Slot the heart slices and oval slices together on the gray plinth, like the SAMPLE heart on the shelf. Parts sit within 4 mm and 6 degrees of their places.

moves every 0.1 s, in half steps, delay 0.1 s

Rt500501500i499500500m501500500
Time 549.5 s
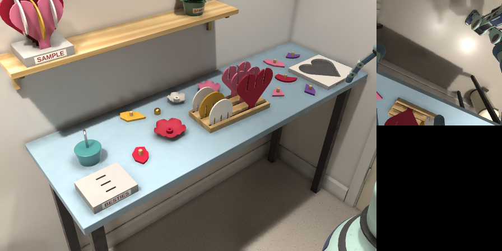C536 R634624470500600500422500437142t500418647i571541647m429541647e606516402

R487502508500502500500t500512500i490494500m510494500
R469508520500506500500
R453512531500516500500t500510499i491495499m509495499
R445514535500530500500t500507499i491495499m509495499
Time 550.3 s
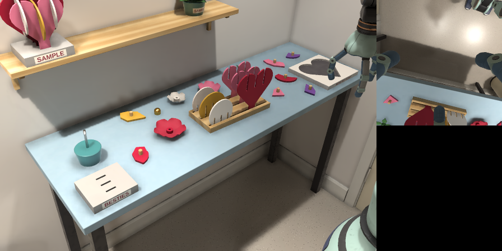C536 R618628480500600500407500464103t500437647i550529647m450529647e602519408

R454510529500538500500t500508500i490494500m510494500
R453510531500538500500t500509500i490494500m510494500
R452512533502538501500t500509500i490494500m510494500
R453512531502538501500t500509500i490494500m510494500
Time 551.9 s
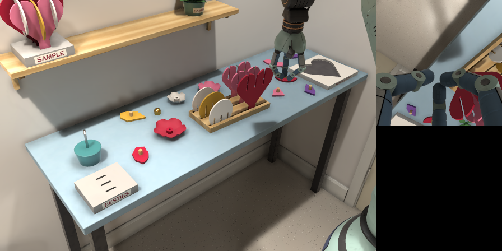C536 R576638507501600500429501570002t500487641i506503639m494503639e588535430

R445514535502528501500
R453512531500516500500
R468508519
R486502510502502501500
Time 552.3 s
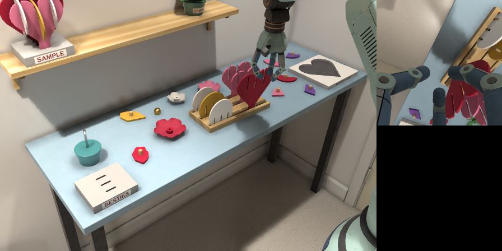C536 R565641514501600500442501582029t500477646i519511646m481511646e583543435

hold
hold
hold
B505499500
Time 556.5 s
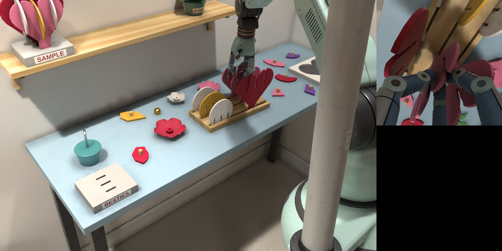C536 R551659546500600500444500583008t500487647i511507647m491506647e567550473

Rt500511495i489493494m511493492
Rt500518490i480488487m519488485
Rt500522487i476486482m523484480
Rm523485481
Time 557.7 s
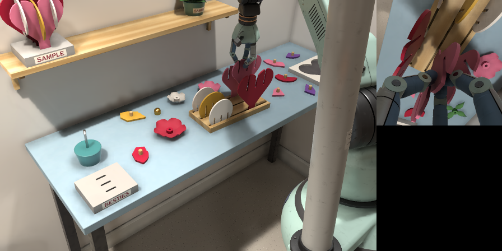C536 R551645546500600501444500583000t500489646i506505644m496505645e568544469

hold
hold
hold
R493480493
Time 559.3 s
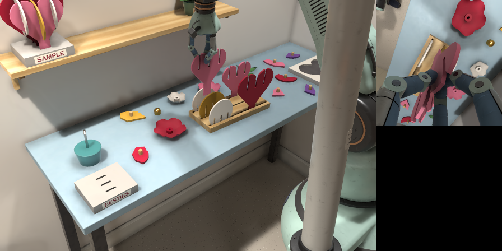C536 R512627511502600500443501582000t500489646i506505644m496505645e556528446

R420498429
R418498428500498500500
R418500428
R420500429498498499500
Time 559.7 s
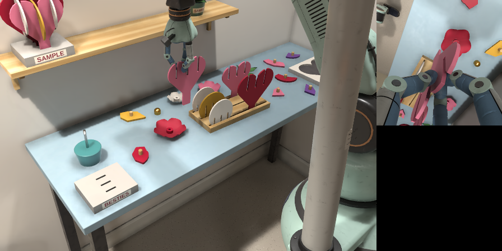C536 R495626495503600500442502581000t500489646i506505644m496505645e549528440

R418500428
R417500430
R420500429
R418500428498498499500
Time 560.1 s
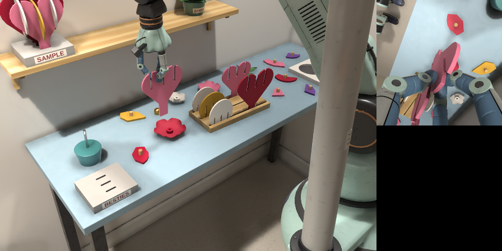C536 R479626482504600500441502581000t500489646i506505644m496505645e541530435

R418500428
R418500428
R418500428500498500500
R418504428
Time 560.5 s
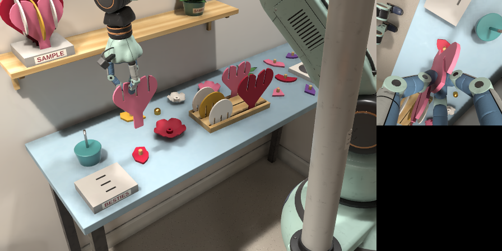C536 R462626466505600499440504580000t500489646i506505644m496505645e531535430

R418512428
R425530435
R433550443
R451570458
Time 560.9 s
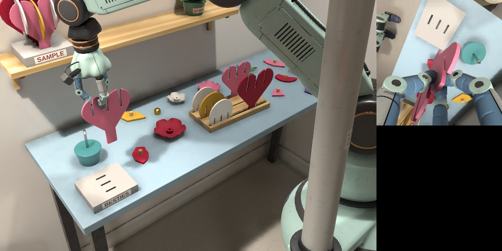C536 R442629449505600499440504580000t500489646i506505644m496505645e520545425

R472580474499498502500
R488568489
R497550498
R500528500
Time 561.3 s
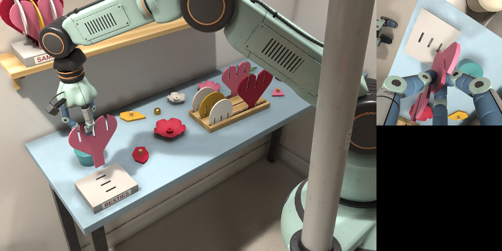C536 R435643442505600499439504579000t500489646i506505644m496505645e512554423

R500512500
hold
hold
hold
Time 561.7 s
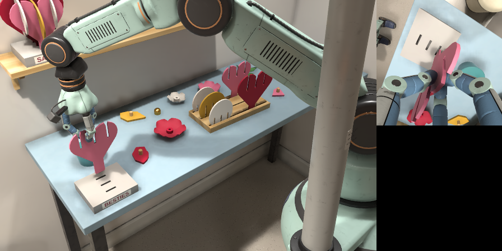C536 R435648442505600499439504579000t500489646i506505644m496505645e511556423

R501510498
R501520496
R498522496
R498518499
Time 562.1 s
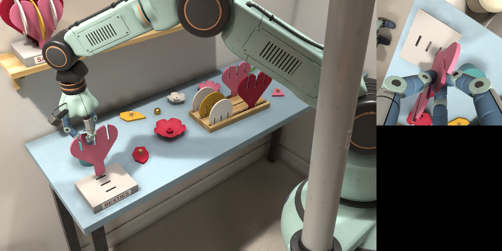C536 R435651442505600499439504579000t500489646i506505644m496505645e511556423

R500514500
R500510500
R500510500
R500508500
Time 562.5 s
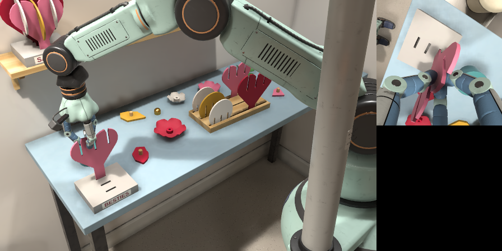C536 R434654442505600499439504579000t500489646i506505644m496505645e510558424

hold
R500504500
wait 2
R500504500t500523485i475485479m526483477
R500506500t500526482i473483475m528482473
R500514500i472483474m529481472
R500520500
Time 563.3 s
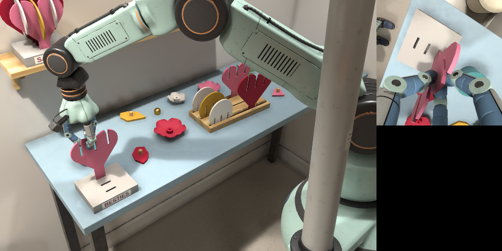C536 R434655441505600499439504579000t500490646i506505644m496505645e510558424

R502524501
R503526499
R503528499
R502526501
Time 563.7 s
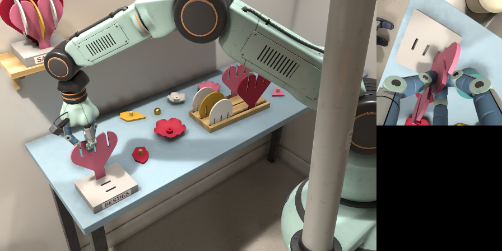C536 R434657441504600499439503579000t500490645i506505644m496505645e509560424

R502522501
R502518501
R503516499
hold
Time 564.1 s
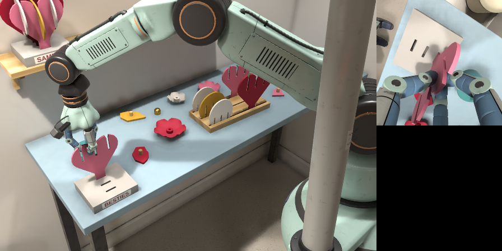C536 R434660441504600499439503579000t500490645i506505644m496505645e508561424

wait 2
R502508501t500514492i485490489m516489488
R502502501t500501500i499500500m501500500
R502498501t500498500i502501500m498501500
R502490501t500496500i503502500m497502500
R500472500t500490500i509504500m489505500
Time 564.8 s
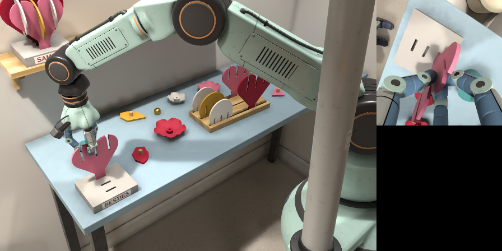C536 R434659441505600499439504579004t500488646i508506645m494507646e509561424

R503454502t500487500i510504501m488505501
R522450522t500492501
R541452542t500498501i505502502m494502501
R560466562t500501500i503501501
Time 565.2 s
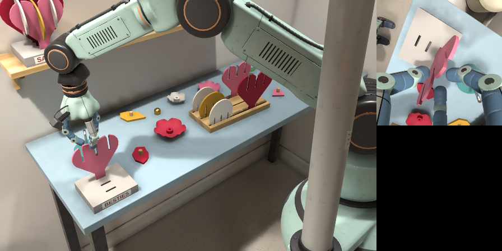C536 R436651443505600499439504579026t500476646i517510646m484511646e511556424

R569482573m498500500
R576490577
R574492576500502500500
R572494575
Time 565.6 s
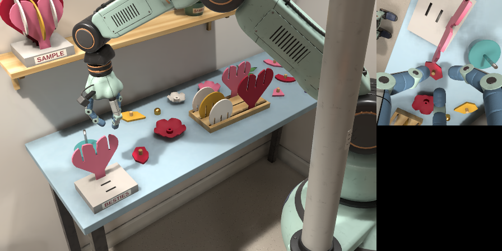C536 R450646458504600499439504579029t500477646i519511647m481512647e521546431

R574496576500502500500
R572498575
R574498576502502501500
R572498575
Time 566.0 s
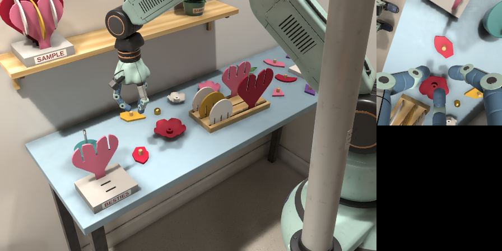C536 R466645475504600498440503580029t500477646i520511647m480512647e530540438

R576498577
R576500577500502500500
R572500575
R574500576
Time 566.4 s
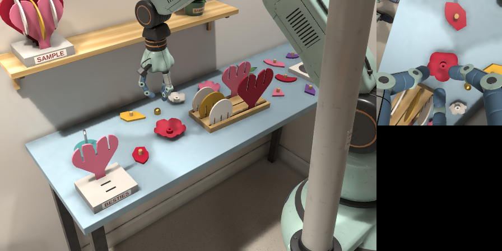C536 R482645492502600499441502581029t500477646i520511647m480512647e538538444

R574500576502502501500
R574502576
R574502576
R572502575
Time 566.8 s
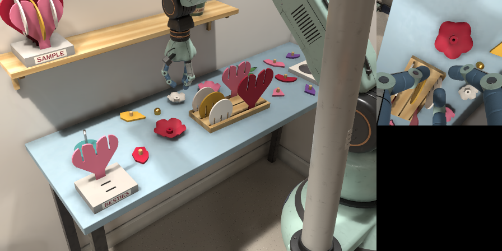C536 R498645508501600499442501581029t500477646i520511647m480512647e545538451

R574500576502502501500
R574502576
R574502576502502501500
R574504576
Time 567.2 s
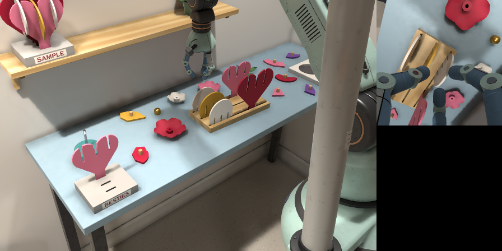C536 R514645525501600499443501582029t500477646i520511647m480512647e552541459

R574504576
R571506577
R572508575500502500500
R563510567
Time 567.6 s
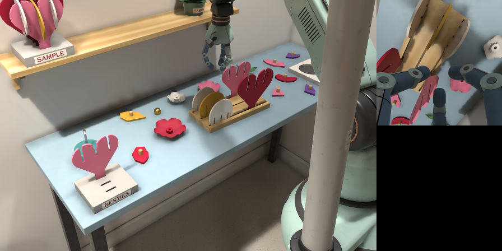C536 R530646542500600500443500582029t500477646i520511647m480512647e559547468

R554510556
R540512541
R525514527
R513510513
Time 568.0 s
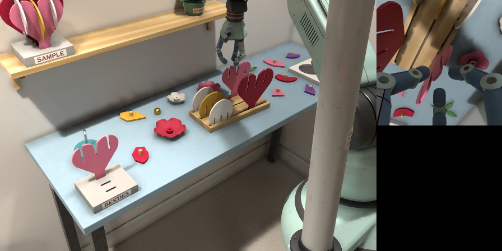C536 R542648554500600499444501583029t500477646i520511647m480512647e564555476

hold
hold
hold
hold
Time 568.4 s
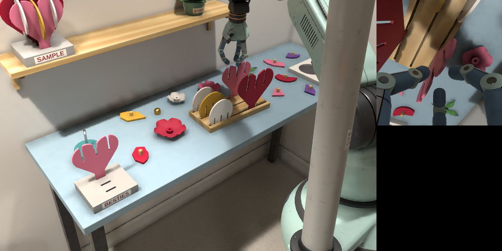C536 R544650556500600499444501583029t500477646i520511647m480512647e565557477

R500522500t500504500i496498500m504497500
R500542500
R498542499t500504500i496497500m504497500
R498530499t500504500i496497500m505497500
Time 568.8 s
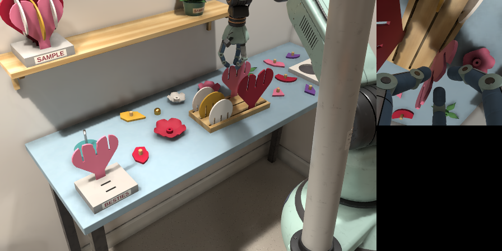C536 R544654556500600499444501583024t500480646i517510647m483510647e564558478

R500516500t500504500i496497500
Rt500504500i495498500m505498500
Rt500504501i495498500m505497500
Rt500504501i495497500m505497500
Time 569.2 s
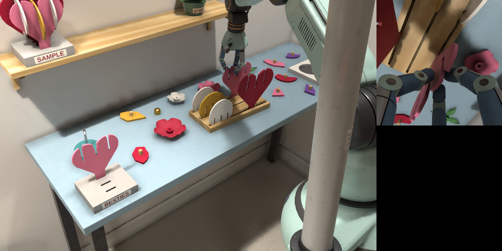C536 R544658556500600500444500583013t500485646i513507647m487507647e564560479

Rt500505500i495497500m505497500
Rt500500499i497498499m505497499
Rt500503499m502498499
Rt500511495i489493493m510493493
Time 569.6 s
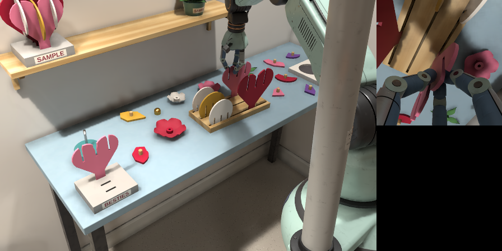C536 R544658556500600500444500583005t500487648i508506647m492505648e564560479

Rt500520490i481488486m519488486
Rt500524486i476484480m524484480
Rt500522486i476485480m524485480
R500498500t500522486
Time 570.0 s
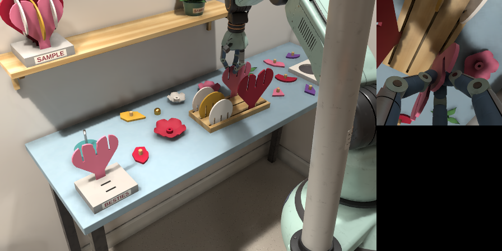C536 R544658556500600500444500583001t500489647i506505646m494505646e564560479

R500492500
R500482500
R500464500
R500446500
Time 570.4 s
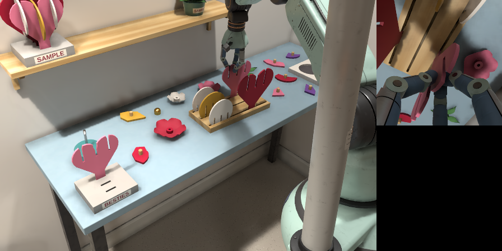C536 R544657556500600500444500583000t500490647i505505646m495505646e564559478

R500430500
R500424500
R500450500
R500482500
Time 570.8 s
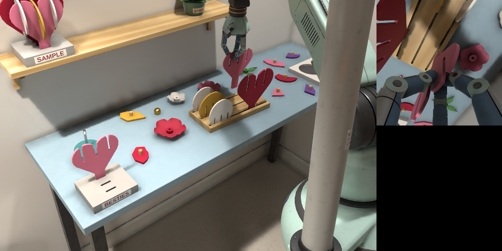C536 R544642556500600500444500583000t500490647i505505646m495505646e565554475

hold
hold
R498478496
R492454490
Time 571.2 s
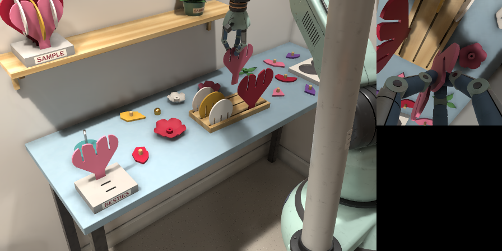C536 R544640556500600500444500583000t500490647i505505646m495505646e565553475

R481436475
R466428458
R453434442
R445448432500498500500
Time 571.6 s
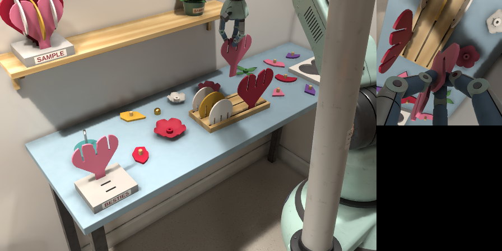C536 R540628550500600500444500583000t500490647i505505646m495505646e564545469

R439458423
R435466420498498499500
R433476417
R433482417498498499500
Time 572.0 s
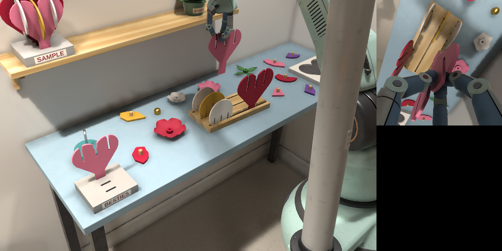C536 R527618534500600500443500582000t500490647i505505646m495505646e560534457

R435486418
R434488419
R433492417498498499500
R435494418
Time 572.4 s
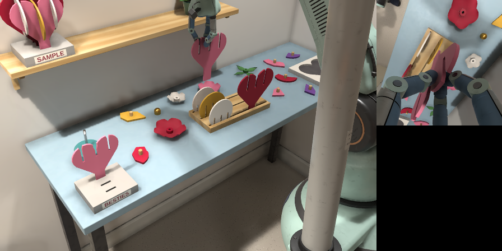C536 R514615518501600500442501581000t500490647i505505646m495505646e557528446

R432496418
R432498418497498501500
R432498415
R433498417498498499500
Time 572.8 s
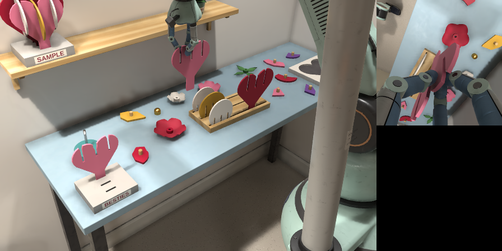C536 R498614498502600499441502581000t500490647i505505646m495505646e553525438

R435500418
R433502417
R433500417498498499500
R434500419
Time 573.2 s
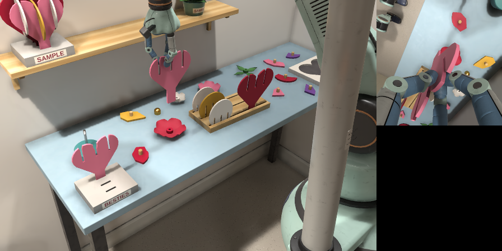C536 R483614479503600499440502580000t500490647i505505646m495505646e548524432

R432500418
R432500415
R433502417497498501500
R432500418
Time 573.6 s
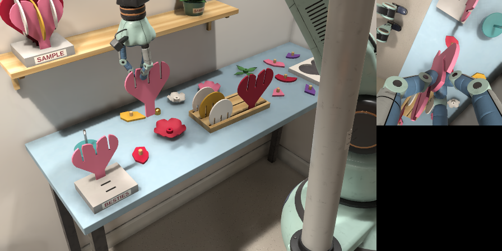C536 R469614461504600499440503580000t500490647i505505646m495505646e542526426

R433500417
R433502417500498500500
R435504420
R443502430
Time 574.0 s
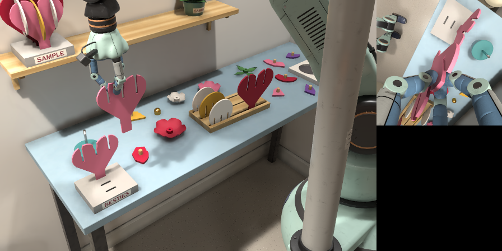C536 R454614443504600498438504579000t500490647i505505646m495505646e533530421

R456502444
R467504459
R483502479
R494500494
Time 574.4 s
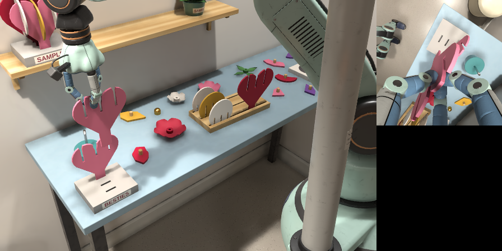C536 R444615430504600498438504579000t500490647i505505646m495505646e525535417

hold
hold
R500522500
R500550500
